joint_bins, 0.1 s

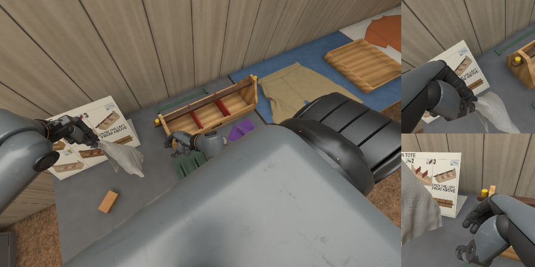R joints -15 49 -52 117 -25 -26 107, 365 -73 199, 7 62 -78, 99 -13 -1, 32, tips 17 22 123, 26 71 124, 6 71 124, -13 40 66. L joints 30 63 -44 134 51 -77 64, 459 120 375, -28 -13 -95, -95 16 26, 0, tips 15 -42 123, 24 -51 125, 6 -50 124, -14 -43 56. Torso joints 914. Base. Head -36 64. Camera 100 -36 847, 35 -26 -90, -58 -81 0

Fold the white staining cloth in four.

128 128 128 128 128 128 128 86 128 128 128 128 128 128 128 128 128 128 128 128 128 128 128 128 128 128 128 1 128 128 128 128 128 128 128 128 128 128 128 128 128 128 128 128 128 128
